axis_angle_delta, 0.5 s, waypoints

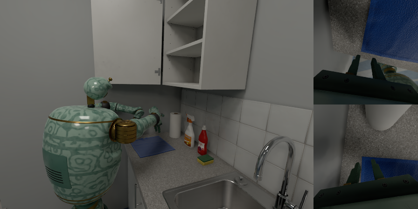R 696 -142 66, 25 -10 -96, -38 -93 0, 33. L 500 18 69, -23 20 -95, -65 -76 1, 33. Camera -492 -658 562, 90 40 -18, 41 -91 2

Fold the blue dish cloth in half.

right position: -0.3 -0.1 -4.4; rotation: -0.05 -0.97 0.25 1.3
left position: -0.8 0.0 -5.2; rotation: 0.03 -0.16 0.99 1.4
